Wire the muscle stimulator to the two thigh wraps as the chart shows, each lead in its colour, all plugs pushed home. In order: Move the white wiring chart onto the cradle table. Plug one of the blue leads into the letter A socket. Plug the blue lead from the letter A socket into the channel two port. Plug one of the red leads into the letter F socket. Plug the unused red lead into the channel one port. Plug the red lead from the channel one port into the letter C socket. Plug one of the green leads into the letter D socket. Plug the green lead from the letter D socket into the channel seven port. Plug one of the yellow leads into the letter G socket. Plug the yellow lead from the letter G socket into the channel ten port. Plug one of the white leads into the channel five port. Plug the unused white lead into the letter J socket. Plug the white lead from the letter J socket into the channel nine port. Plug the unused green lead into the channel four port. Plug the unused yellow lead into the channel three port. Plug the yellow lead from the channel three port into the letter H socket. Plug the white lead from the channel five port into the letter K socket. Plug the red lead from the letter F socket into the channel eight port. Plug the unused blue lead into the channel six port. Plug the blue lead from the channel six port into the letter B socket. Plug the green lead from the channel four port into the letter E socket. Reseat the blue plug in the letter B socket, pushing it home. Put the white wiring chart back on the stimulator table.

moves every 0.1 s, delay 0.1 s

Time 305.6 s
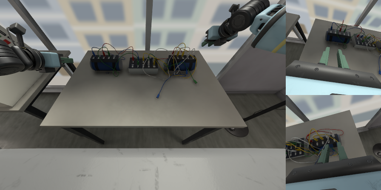C554 R588575386501577564600500499025e617534280 L412572346507559581600500492025e357536244 E500554

B516500500
R500502503 B528500499
B538501499
B548501499
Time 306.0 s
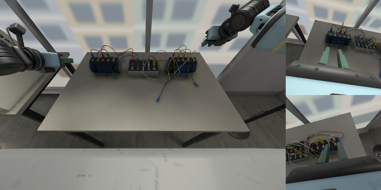C554 R588575387501576564600500499025e617534279 L412572347507559581600500492025e357536243 E500554

B555501499
B560501499
B563501499
B564501499
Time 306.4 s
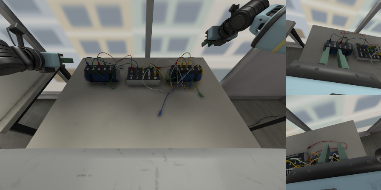C554 R588575386501577564600500499025e617534277 L412572346507559581600500492025e357536241 E500554

B562501499
B558500499
B552500499
B544501499
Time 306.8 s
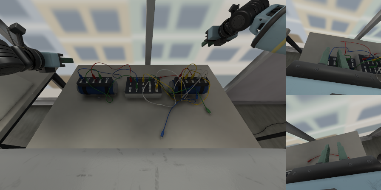C554 R588576386501577564600500499025e617534277 L412573346507559580600500492025e357536241 E500554

B535501500
B523500500
B511500500
hold
